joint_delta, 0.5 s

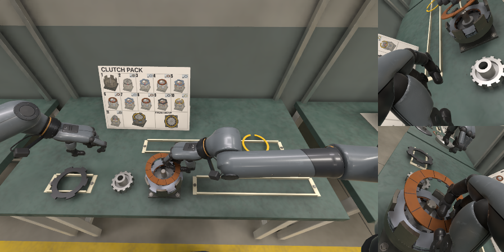R joints 47 63 -77 132 48 -29 22, 409 17 106, -3 24 -97, 38 90 21, 8, tips 17 28 108, 25 61 110, 6 44 72, -13 40 64. L joints 19 89 -28 112 117 -57 -58, 479 316 135, 1 0 -100, -26 96 0, 24, tips 18 -19 108, 26 -74 109, 6 -44 74, -13 -41 67. Torso joints 740. Base. Camera 128 -6 633, 67 -5 -74, -7 -100 0

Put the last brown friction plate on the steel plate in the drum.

R480489501495478507507492t501504499i500495497m500500500r500500501 L500500500500500500500501t500500500i500500500m500500500r500500500 B500500500
